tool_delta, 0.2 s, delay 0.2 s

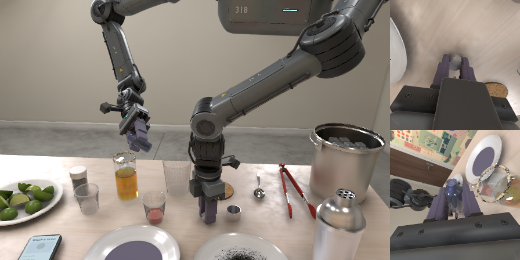R -157 359 750, 27 26 -93, -61 79 4, 29. L 33 527 649, 0 100 0, -42 0 91, 23. Base. Camera 545, 0 40 92, 100 0 0

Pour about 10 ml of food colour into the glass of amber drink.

R502505501500500516471 L500500500500500500525
